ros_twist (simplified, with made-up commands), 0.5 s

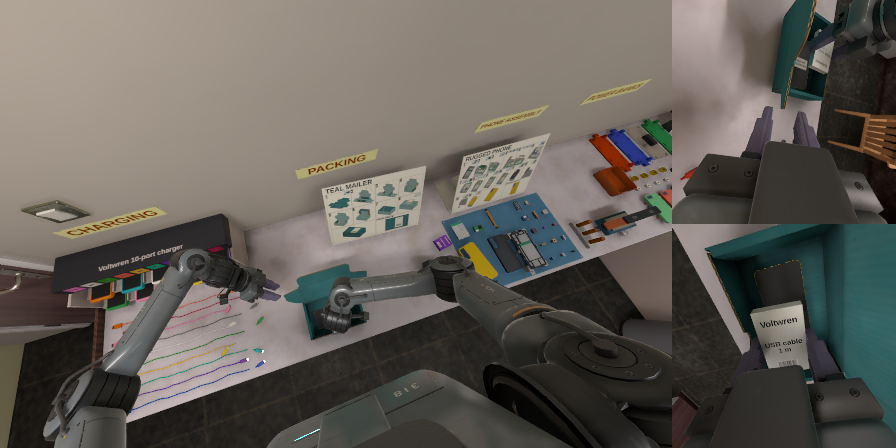R 194 -17 948, 0 0 -100, 99 -12 0, 54. L 341 156 1049, -37 -48 -79, -92 6 39, 30. Base. Head -20 69. Camera 213 -19 1848, 34 -12 -93, -34 -94 0

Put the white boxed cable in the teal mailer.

right_twist: {linear: {x: 0.008, y: 0.074, z: -0.001}, angular: {x: 0.00, y: 0.00, z: 0.08}}
right_gripper: {position: 0.051}
left_twist: {linear: {x: 0.000, y: 0.000, z: 0.000}, angular: {x: 0.00, y: 0.00, z: 0.00}}
left_gripper: {position: 0.030}
cmd_vel: {linear: {x: 0.000, y: 0.000}, angular: {z: 0.000}}
head: {pan: 0.00, tilt: 0.00}
